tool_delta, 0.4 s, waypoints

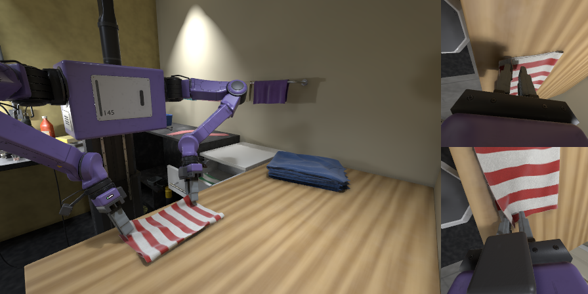R -273 380 497, 46 88 -9, 66 -41 -63, 20. L -104 381 677, 10 88 -46, 66 -40 -64, 20. Base. Camera 1230, 0 26 97, 100 -1 0

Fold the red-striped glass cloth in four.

R504469481518500505500 L495470482518500495500 B500500500
